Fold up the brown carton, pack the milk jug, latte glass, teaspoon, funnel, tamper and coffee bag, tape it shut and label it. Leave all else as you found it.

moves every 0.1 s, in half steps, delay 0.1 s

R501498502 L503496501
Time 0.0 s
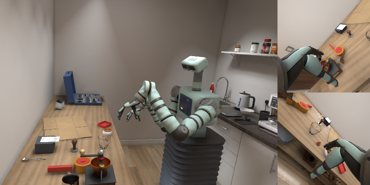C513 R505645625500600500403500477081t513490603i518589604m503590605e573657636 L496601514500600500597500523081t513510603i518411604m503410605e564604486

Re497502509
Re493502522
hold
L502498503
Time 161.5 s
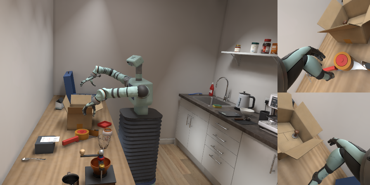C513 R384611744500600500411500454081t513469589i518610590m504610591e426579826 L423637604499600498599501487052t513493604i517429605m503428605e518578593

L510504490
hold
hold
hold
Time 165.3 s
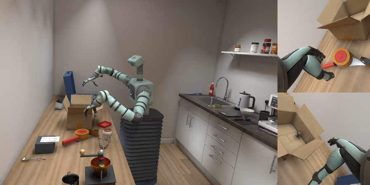C513 R391611746501600500409500458081t513469589i518610590m504610591e438578826 L423638604499600498599500484052t513493604i517429605m503428605e509631597

B479525466
R503496498 B476528461
B473532456
B471535452
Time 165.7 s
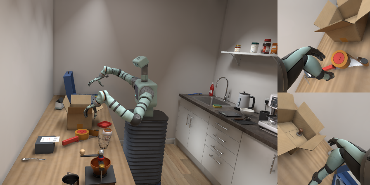C513 R406611751500600500405500468081t513469589i518610590m504610591e464578825 L423638607499600499596500473052t513493604i517429605m503428605e507631589

B469538448
B466541444
B464544441
B462547437
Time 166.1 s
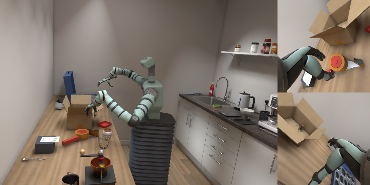C513 R431611756500600500401500484081t513469589i518610590m504610591e501578819 L423638611499600499590500457052t513493604i517429605m503428605e503631579

B461549434
R502496496 B459551431
B458553429
B457554428
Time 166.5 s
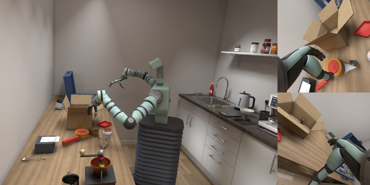C513 R462611757500600500400500505081t513469589i518610590m504610591e545579803 L424638617499600499579500439052t513493604i517429605m503428605e495631568

B457555426
B456556425
B455557424
B455557424
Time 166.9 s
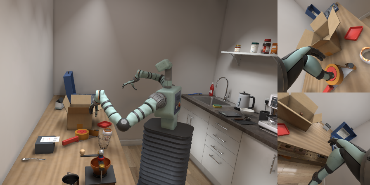C513 R491611751500600500403500525081t513469589i518610590m504610591e577579783 L426638621499600499565500424052t513493604i517429605m503428605e487631561

B456556424
B456556425
B456555426
B457554427
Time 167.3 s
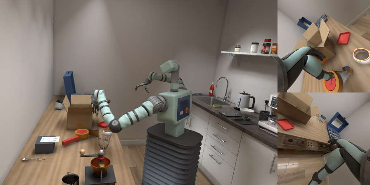C513 R523610736500600500412500547081t513469589i518610590m504610591e614579748 L429638626498600500546500411052t513493604i517429605m503428605e474631553

B458553429
B459552431
B461549433
B463547437
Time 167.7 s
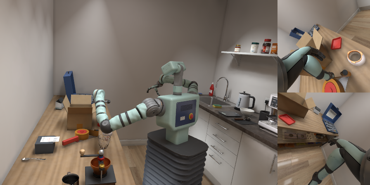C513 R552610713500600500426500568081t513469589i518610590m504610591e645579698 L434638630498600500522500403052t513493604i517429605m503428605e458631548

L501498502 B464545440
B466541443
B468538447
B471536452
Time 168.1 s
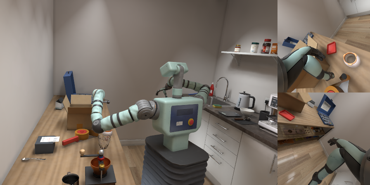C513 R569610692500600500440500580081t513469589i518610590m504610591e658579661 L437639632499600500504500400052t513493604i517429605m503428605e447631547

B473533456
B476528461
B479525465
B482522470
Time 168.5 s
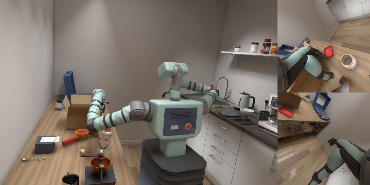C513 R579610675500600500451500587081t513469589i518610590m504610591e662579634 L440639633499600501491501400052t513493604i517429605m503428605e439631548

B484518475
B488513481
B492509487
B495506492
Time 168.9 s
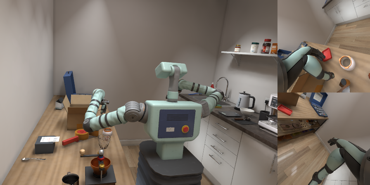C513 R583610666500600500458500591081t513469589i518610590m504610591e664579621 L442638634499600501484501401052t513493604i517429605m503428605e435631549

hold
hold
hold
hold
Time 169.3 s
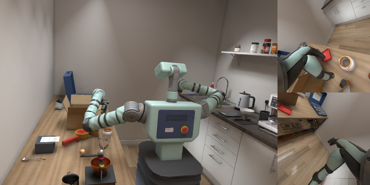C513 R584611665500600500459500591081t513469589i518610590m504610591e664579619 L442639634499600501483500402052t513493604i517429605m503428605e435631548

hold
hold
hold
hold
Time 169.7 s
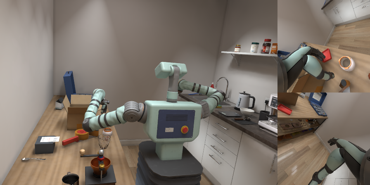C513 R584610665500600500459500591081t513469589i518610590m504610591e664578619 L442638634499600501483500402052t513493604i517429605m503428605e435631548

hold
hold
R501500497 L501498497
R502510499e498514504 L502510499e478478486
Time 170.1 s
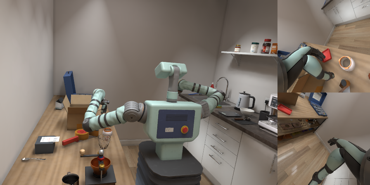C513 R584611665500600500459500591081t513469589i518610590m504610591e664578619 L442639634499600501483500402052t513493604i517429605m503428605e435631548

R500528500e498532508 L502528499e460464474
R500542500e500546510 L499544498e461472476
R501548502e501550512 L498550501499500498500e470482482
R500548500497500499500e501548512 L500548500e478488486
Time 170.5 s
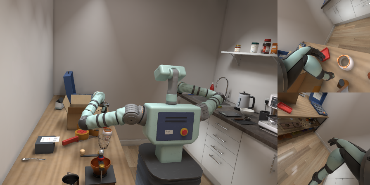C513 R584619665500600500459500591081t513469589i518610590m504610591e664588621 L442647634498600500483500401052t513493604i517429605m503428605e427625543

R502540496e501540509 L502538496e483490490
R504530495501500502500e503538508 L503530493e485490493
R503518493503500501500e501536509 L501518494e487486495
Re499522506 L502504496503500501500e491476494
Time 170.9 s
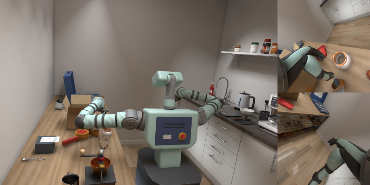C513 R584628665500600499459501591081t513469589i518610590m504610591e665596623 L442656634499600500483500401052t513493604i517429605m503428605e424622540

R501496497 L501494497e497482499
L501492497e501496504
Le501502504
hold
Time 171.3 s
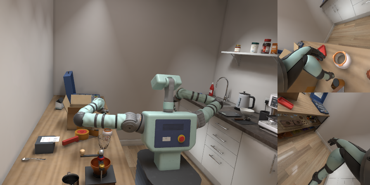C513 R584628665500600500459500591081t513469589i518610590m504610591e665596623 L442656634498600501483501401052t513493604i517429605m503428605e423619539

L501498497t500498500i501503501m500502500
L481480476496504508500t500495500i501506501m500505500
L458456449492508517500t500495500m500505500
L445450431492508520500t500495500i500505500m500505500e509414443
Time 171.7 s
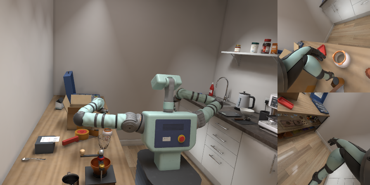C513 R584628665500600500459501591081t513469589i518610590m504610591e665597623 L439653631494600499481498402046t513490604i518433606m503431605e423612534

L445460426492506520500t500496500m500504500e510452444
L444472425492504520500t500496500i500503500m500502500e504522446
L436480420492502520500t500501500i500501500
L432486418494498519500t500498500i500502500m500502500
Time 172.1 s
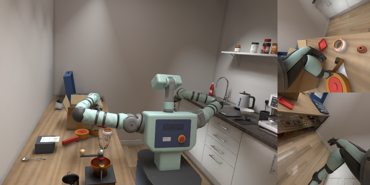C513 R584628665500600500459500591081t513469589i518610590m504610591e665597623 L428646617481598495477490403038t513486604i518436606m503435605e425609524

L431488417496496519500t500499500i500499500m500501500
L432490415496492519500
L433492417497490517500i500499500
L432494418497490514500
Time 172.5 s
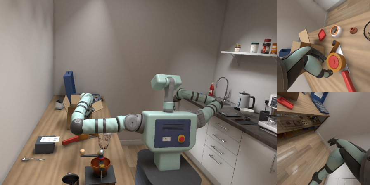C513 R584628665500600500459500591081t513469589i518610590m504610591e665597623 L412643599468594492482485403036t513485604i518436606m503436605e427622512

L431494417499488513500
R502498499 L431494417501486512500
L431494417502486511500
L431496417503486508500
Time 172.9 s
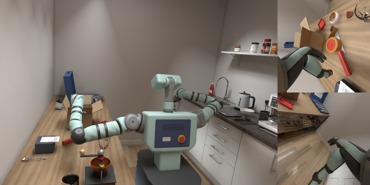C513 R584628665500600500459500591081t513469589i518610590m504610591e665597623 L397642580460591489491484402036t513485604i518436606m503436605e432631502

L431496417505484507500e519534482
L431500417505484507500e517534489
L431506417505484504500
L431510417506484501500
